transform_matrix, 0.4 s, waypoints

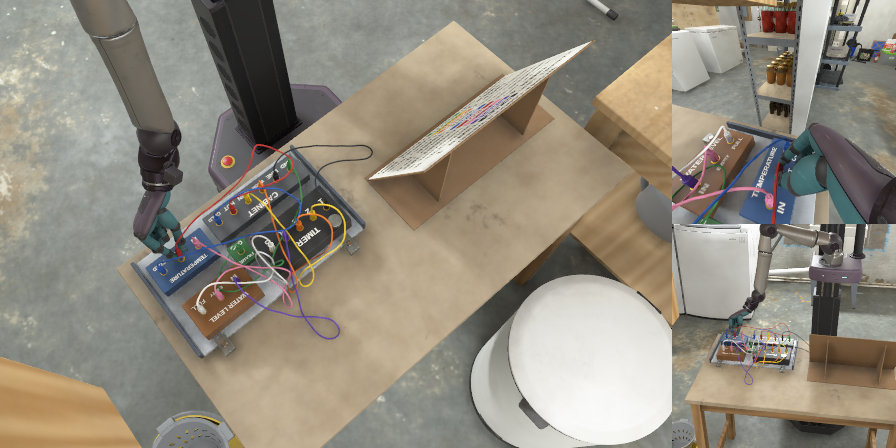R 383 -470 59, 56 4 -83, 1 -100 -4, 0, tips 12 35 125, 16 57 127, 7 44 67, -10 42 60, -22 40 54. Base. Camera 930 -433 1149, -33 21 -92, 63 77 -5
matrix: 0.827 0.012 0.562 0.383 -0.010 -0.999 0.036 -0.470 0.562 -0.035 -0.826 0.059; gripper: 0.000; thumb: 0.012 0.035 0.125; index: 0.016 0.057 0.127; middle: 0.007 0.044 0.067; ring: -0.010 0.042 0.060; little: -0.022 0.040 0.054
base: 0.000 0.000 0.000

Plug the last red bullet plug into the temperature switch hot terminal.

matrix: 0.827 0.012 0.562 0.383 -0.010 -0.999 0.037 -0.471 0.562 -0.036 -0.826 0.056; thumb: 0.015 0.050 0.121; index: 0.018 0.044 0.123; middle: 0.007 0.044 0.064; ring: -0.010 0.043 0.058; little: -0.022 0.041 0.052
